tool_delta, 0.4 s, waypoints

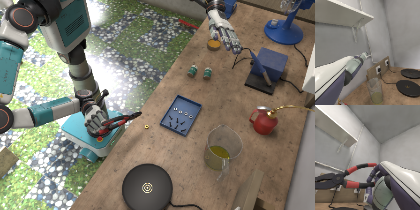R -153 772 433, 72 28 -64, -8 -88 -47, 0, tips 10 37 104, 20 57 103, 7 33 70, -8 29 64, -17 31 56. L 176 569 621, -28 76 -59, -43 44 78, 26, tips 55 -104 74, 26 -140 93, 4 -150 97, -18 -141 93, -40 -121 80. Camera 905, 1 82 58, 100 -1 0

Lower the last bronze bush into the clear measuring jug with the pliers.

R508522495495507506501t509517489i502486490m500500500r500500499l500500501 L500500500500500500501t501501501i500500500m500499499r500500500l500501500
